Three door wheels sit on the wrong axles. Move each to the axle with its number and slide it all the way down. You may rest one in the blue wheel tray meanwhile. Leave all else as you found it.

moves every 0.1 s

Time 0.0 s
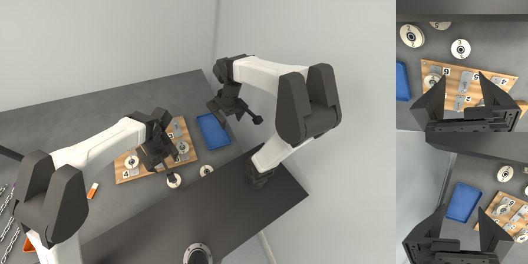C559 R534647347500600500414500449075 L469661308500600500413500450075

hold
R494503499501499501500 L496501501501502500500
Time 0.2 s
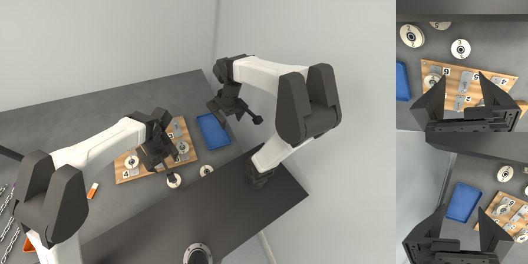C559 R534647347499600500414500449075 L469661308500600501413500450075

R485508497501496501500 L490502502502505500500
R470514493503492503500 L481503504503509501500
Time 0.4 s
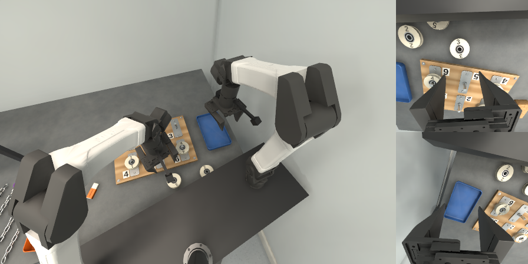C559 R531648346498600501415499447075 L467662308500600501411500453075

R456520489504489504500 L471503508505513501500
R446525487504486505500 L464504511507516501500
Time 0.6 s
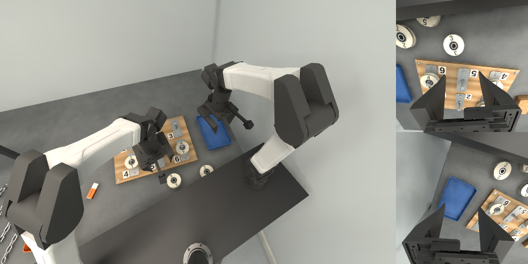C559 R523651344495600504419499441075 L462663309499600504408501461075

R440528486505485505500 L460504512508519501500
R438529486505484505500 L458504512508520502500
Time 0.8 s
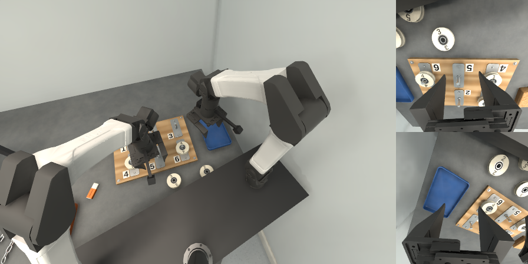C559 R512656342492599507425498434075 L455664311499600509404502471075

R437529485505484506500 L457504512508521502500
R439530484505484505500 L457505512508520502500
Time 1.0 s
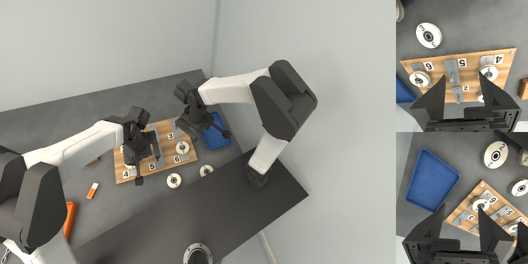C559 R501661340487599509432497427075 L448665313500599513401502483075

R443529485504485504500 L457505512509520502500
R451528487504488504500 L458505511508519502500
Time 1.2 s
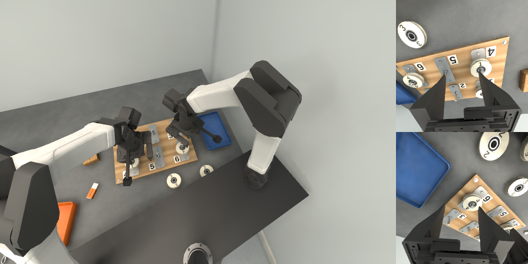C559 R492666337484598510439498421075 L441666315500598518400501495075

R461525492503491504500 L461505510507518501500
R475520495503494502500 L468508509506515501500
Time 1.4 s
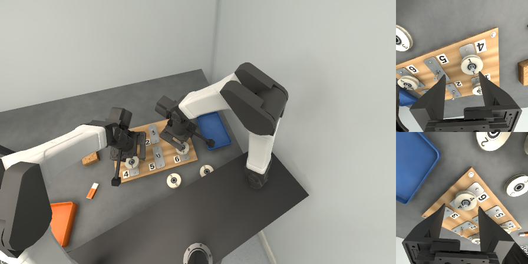C559 R486670336481598510443498418075 L434667317501598522400500505075

R485515499 L476511507505512500500
R493510500 L485511504504508500500
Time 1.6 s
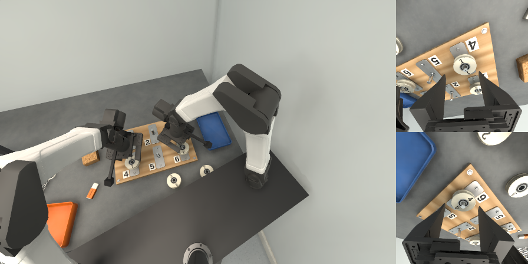C559 R484673335481598511445499417075 L430669318503597524401500512075

L493509503502504500500
L497507502
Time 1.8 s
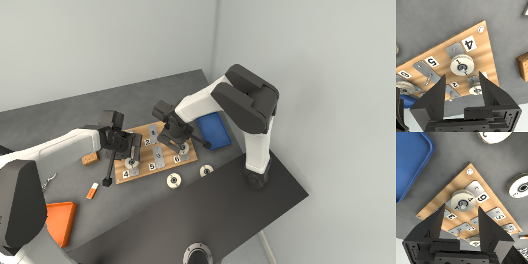C559 R484673335481597511445499417075 L430670319503597526401499514075

hold
hold
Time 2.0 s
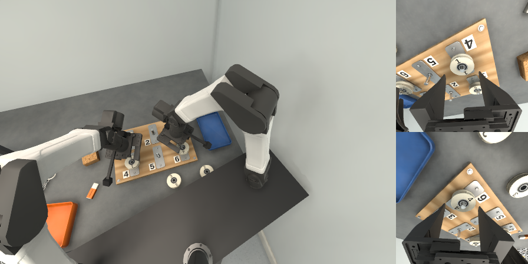C559 R484673335481597511445499417075 L429671319503596526401499514075

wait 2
R498506498500499500500 L499513497498502500500
R498511496 L499523496497503500500
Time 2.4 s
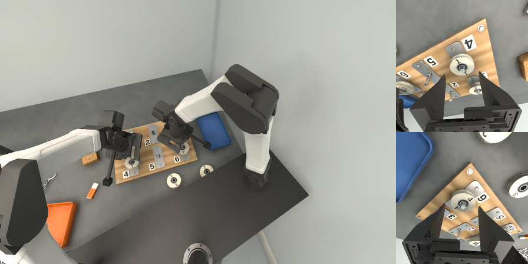C559 R484673335480597511445498417075 L429671319503597526401499515075

R499517497500499499500 L498527496
R501519498 L498524497
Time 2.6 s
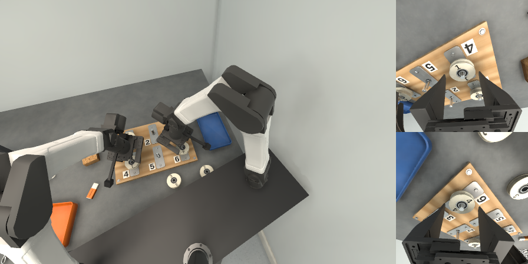C559 R483676335480597511446499416075 L429676318503597524401499516075

R501518499 L499518499
R501514499500500500479 L500514500500500500479
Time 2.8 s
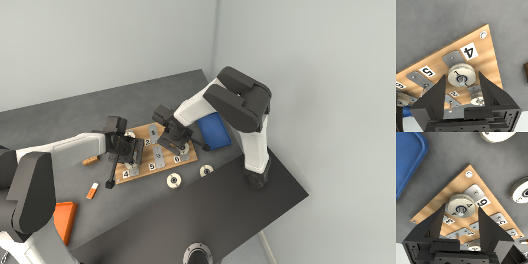C559 R483679334481598511446499416075 L429679318503597524401499516075

R501509499 L499510500
R501506499
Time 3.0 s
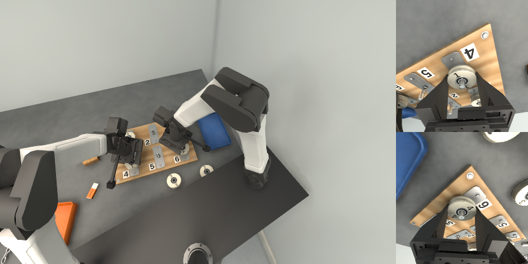C559 R483680335481597511446499416059 L429681318503597524401499516059

L499505498
hold
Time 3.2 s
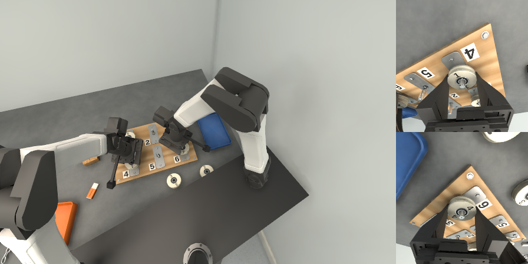C559 R483680335481597511445499416060 L429681318503597524401499516059

R500505498499500500492 L499506498499500500492
hold
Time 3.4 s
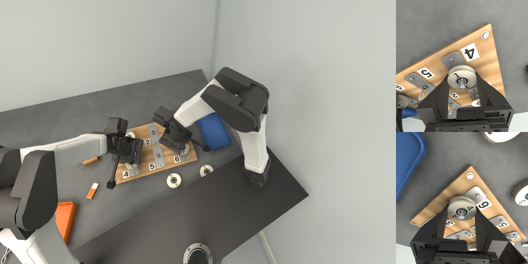C559 R483680335481598511445499416059 L429681318503597524401500516059

hold
hold
R497493500500500501506 L500493502501500500506
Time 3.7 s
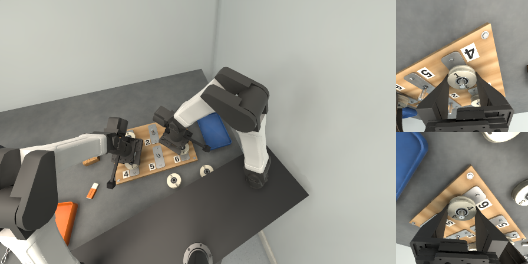C559 R483680335481597511446499416059 L429680318503597524401499516059

R495481501500500502500 L500480505502500500500
R495470502 L499469505
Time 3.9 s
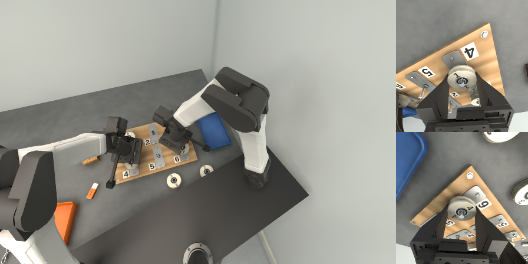C559 R483678335481598511445499416060 L429678318503597524401499516059

R494461500 L500463504
R495462500 L500464504
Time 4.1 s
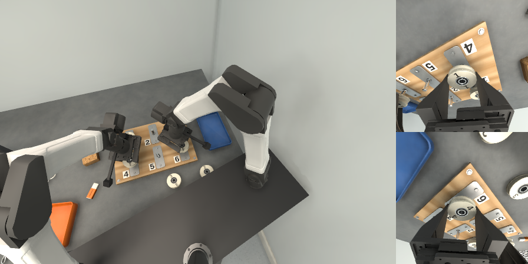C559 R483672335481598511446499416060 L429673318503597524401499516059

R494468500 L498469504
R488477497500498502500 L492476504502498500500
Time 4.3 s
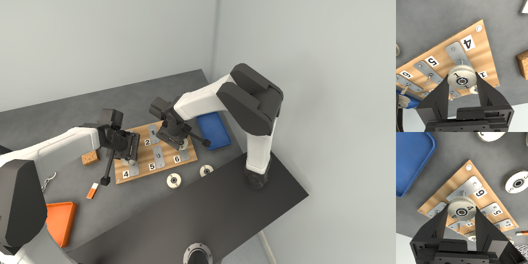C559 R482667335480597511446499416060 L429668319503597525401499516059

R479484493500496501500 L481482504501494500500
R463489488501493501500 L463487505501488500500
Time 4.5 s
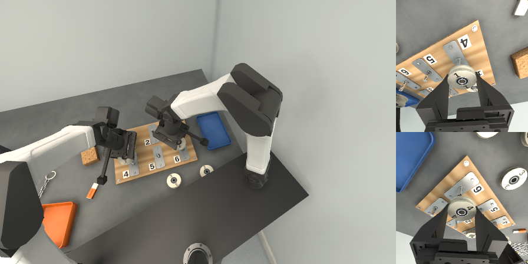C559 R479665334480597511448499415060 L425666319502597524401499512059

R448493484501491501500 L449490508502483500500
R438497481500489501500 L438492510503479500500
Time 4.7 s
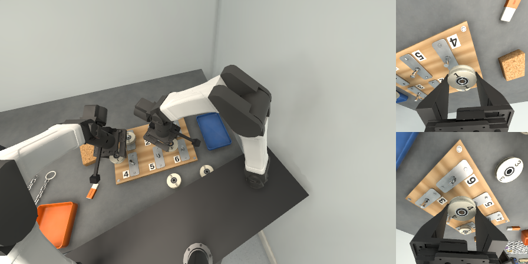C559 R470664331479597510453499412060 L416665319500597525400499502059

R435499479500489501500 L434494510503478500500
R435500478501489500500 L435497508502478500500
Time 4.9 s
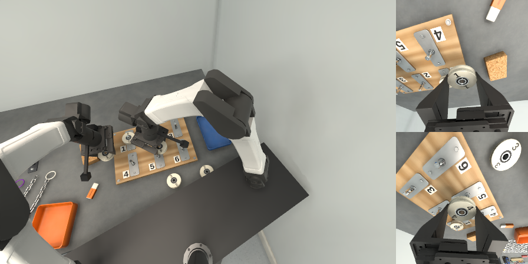C559 R458664327477597509459499409060 L405664321496596527401499488059

R436500477501489500500 L440499506501480500500
R441500478500489500500 L447499505501482499500
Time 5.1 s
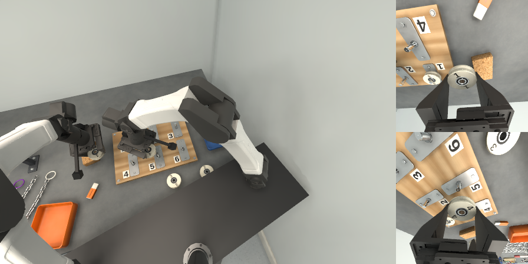C559 R448664323477597508465499406060 L395664322493596526403499477059

R448501481500490500500 L454498505501485499500
R458501485501492500500 L463497504501488500500
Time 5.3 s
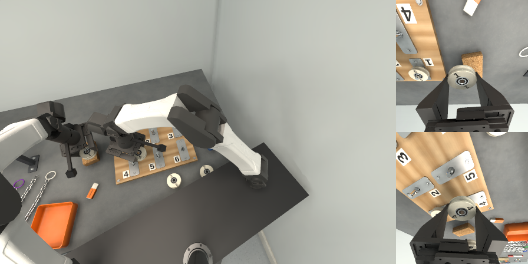C559 R439664320476597506470499404060 L387664322492596526405500469059

R465502488501493500500 L472497504501491500500
R473503490500495500500 L483498503501494500500
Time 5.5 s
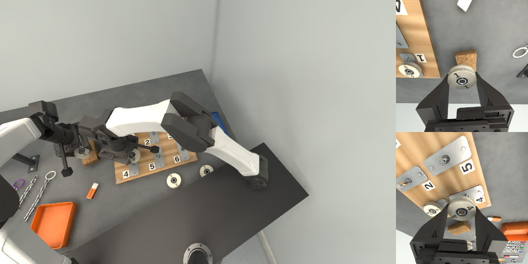C559 R433665318476597506474499403060 L383664323490596526407500464059

R479505493500496500500
R487506496
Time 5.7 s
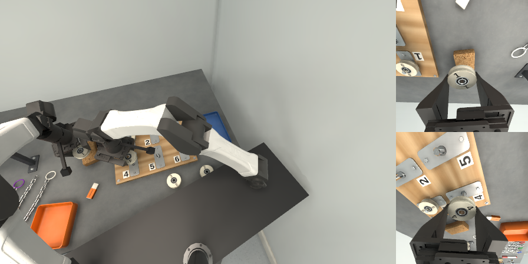C559 R430666317476597505476499403060 L382664323490596526407500463059

R493506498
hold
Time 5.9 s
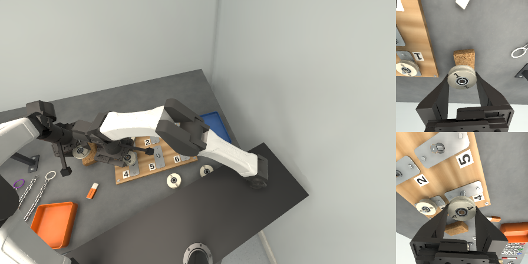C559 R430667317477597505476499403060 L382664323490596526407500463059

R497500499
hold
hold
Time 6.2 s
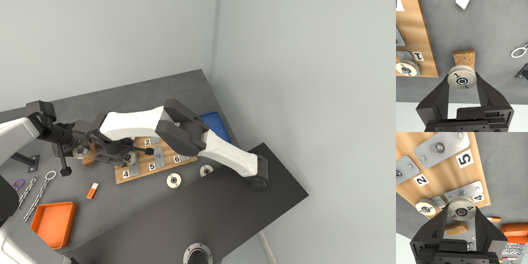C559 R430667317477597505476499403060 L382664323490596526407500463059

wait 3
R500505498500500500500
R502510498499501499500
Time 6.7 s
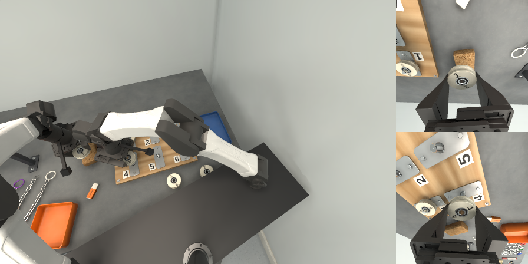C559 R430668317477597505475499403060 L382664323490596526407500463059

R503513498499502498500
R501512497
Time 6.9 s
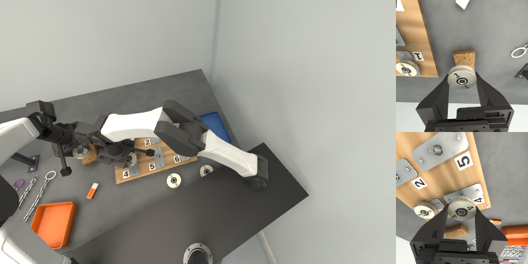C559 R430670317478597505474499403060 L382664323490596526407500463059

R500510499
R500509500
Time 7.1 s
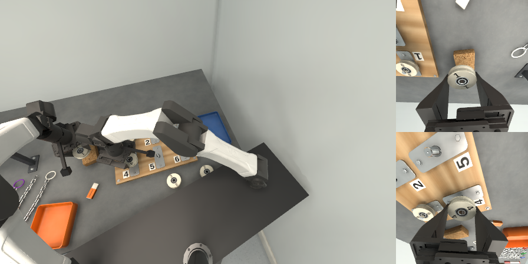C559 R430672317479598505474499403060 L382664323490596526407500463059

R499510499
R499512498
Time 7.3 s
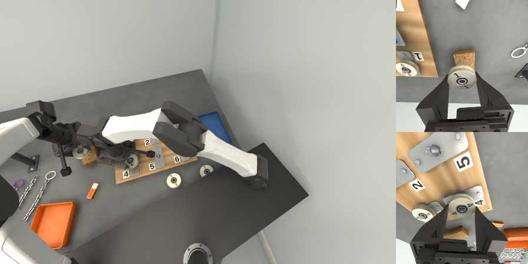C559 R430673317478597505474499403059 L382664323490596526407500463059

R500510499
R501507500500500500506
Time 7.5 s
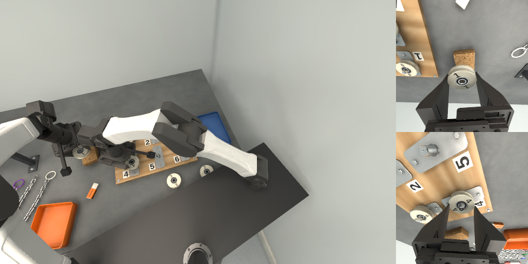C559 R430674317478597505474499403055 L382664323490596526407500463059

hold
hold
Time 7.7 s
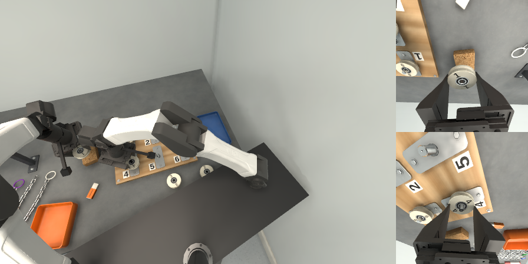C559 R430674317477597505474499403053 L382664323490596526407500463059

hold
R500500500500500500500 L500500500500500500500
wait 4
R499493500500500501522
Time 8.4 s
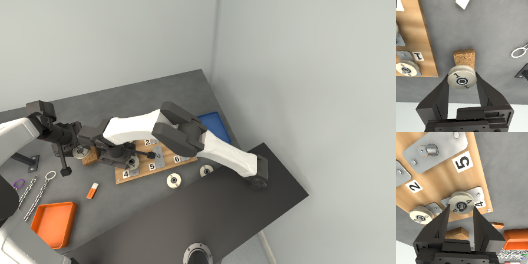C559 R430674317477597505474499403054 L382664323490596526407500463059

R498486500
R498480499
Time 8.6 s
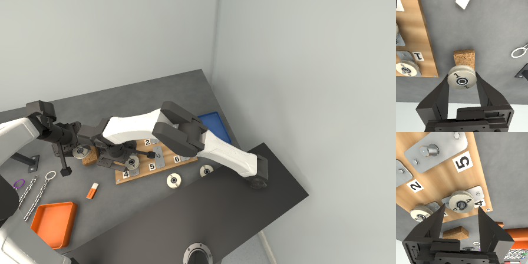C559 R430673317478597505474499403075 L382664323490596526407500463059

R498477503
R494477514501502504500
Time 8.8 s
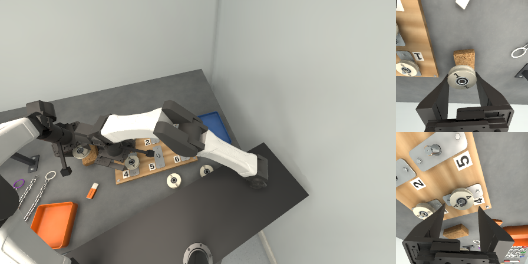C559 R430669317478597505474499403075 L382664323490596526407500463059

R489481526502504508500
R485487543503507511500
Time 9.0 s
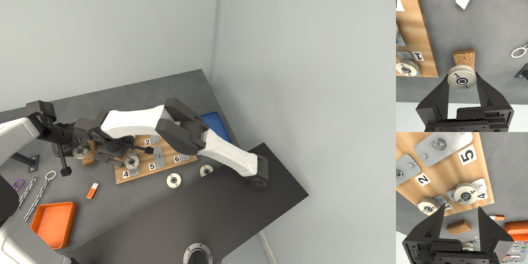C559 R428667322473596507471499404075 L382664323490596526407500463059

R481493556504509514500
R480496560504510515500
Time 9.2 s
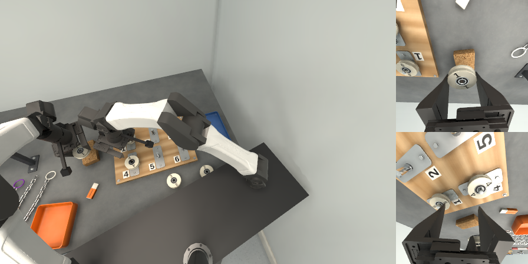C559 R425667332466594511466498406075 L382664323490596526407500463059

R481500556504509514500
R486507545503507511500
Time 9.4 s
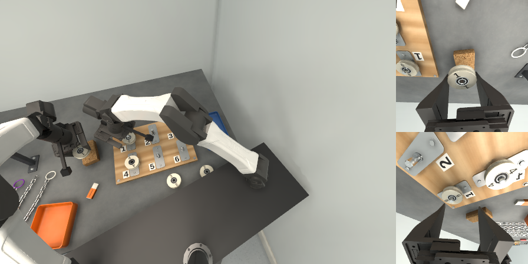C559 R421666341459590515461497408075 L382664323490596526407500463059

R490513533502505508500
R496515520
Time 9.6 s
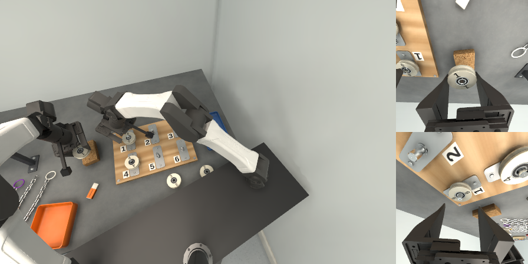C559 R419668346455588517458496409075 L382664323490596526407500463059

R500515510
R501511503
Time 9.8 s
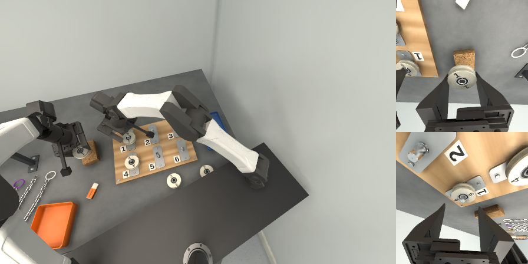C559 R419669348455587518458496409075 L382664323490596526407500463059

hold
hold
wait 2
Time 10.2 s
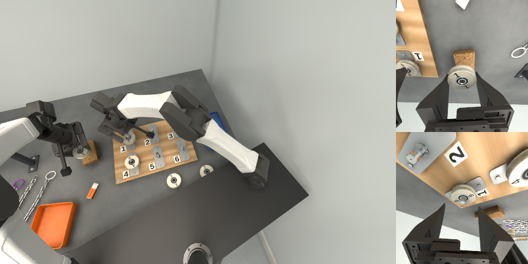C559 R419670348455587518458497409075 L382664323490596526407500463059

R499515497499499499500
R498526494499498498500
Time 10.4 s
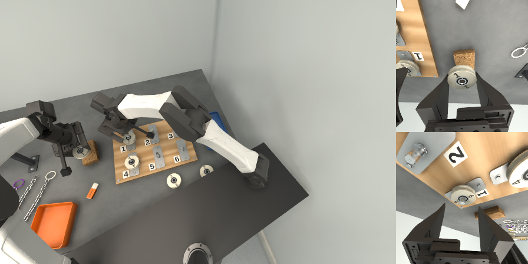C559 R419671347455588517458496409075 L382664323490596526407500463059

R500531496
R500529496
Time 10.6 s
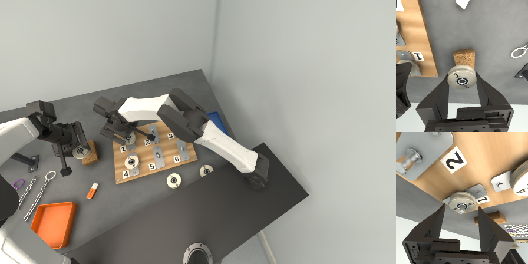C559 R419677347456588517458497409075 L382664323490596526407500463059

R500522496
R500516497499499500479
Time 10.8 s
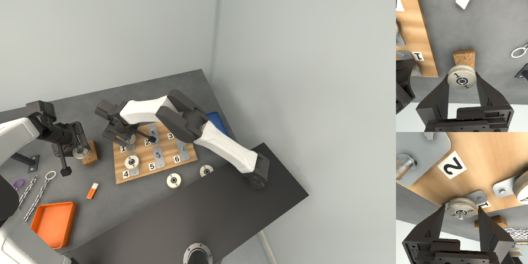C559 R419680347456588517458497409075 L382664323490596526407500463059

R500511497
hold
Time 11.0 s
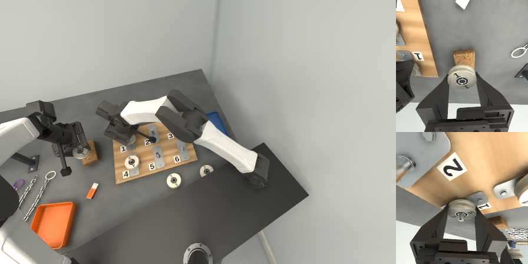C559 R419680347456588517458496409059 L382664323490596526407500463059

hold
hold
R500508497500499499492
